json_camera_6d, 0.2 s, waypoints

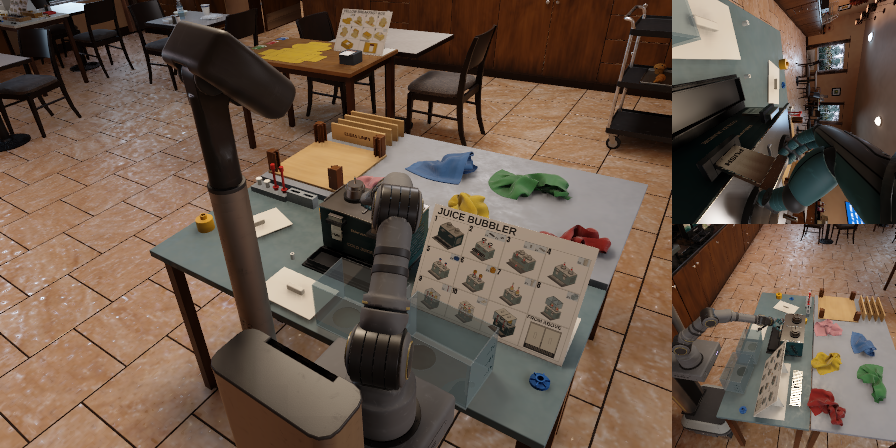R 123 -42 1441, 41 34 85, -80 -32 51, 46, tips 13 9 105, 17 68 105, 3 68 105. Base. Camera 1005, -7 -83 -55
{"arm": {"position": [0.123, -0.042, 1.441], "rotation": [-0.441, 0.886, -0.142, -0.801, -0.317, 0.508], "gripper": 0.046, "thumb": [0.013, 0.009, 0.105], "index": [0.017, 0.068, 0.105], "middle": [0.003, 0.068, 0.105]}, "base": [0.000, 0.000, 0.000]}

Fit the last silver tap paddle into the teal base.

{"arm": {"position": [0.114, -0.037, 1.439], "rotation": [-0.373, 0.922, -0.099, -0.807, -0.270, 0.525], "gripper": 0.031, "thumb": [0.015, 0.041, 0.097], "index": [0.017, 0.047, 0.101], "middle": [0.004, 0.056, 0.103]}, "base": [0.000, 0.000, 0.000]}
